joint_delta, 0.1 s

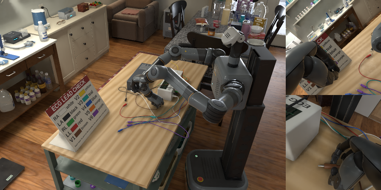R joints 91 33 -114 62 -46 89 58, 496 -103 -2, -1 -32 -95, -94 32 -10, 0, tips 16 35 107, 25 54 108, 6 45 63, -14 42 56. L joints 81 80 -60 116 84 -53 31, 614 140 295, 16 -11 -98, -84 51 -19, 0, tips 16 -42 121, 24 -53 125, 6 -51 124, -13 -52 121. Torso joints 571. Base. Camera 533 1398 1129, 4 -82 -57, -100 -4 0

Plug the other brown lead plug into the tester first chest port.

R506505502506501504503501t504515493i499486491m500500500r500499500 Lt500501500i500502500m500501500r500500500 B500500500
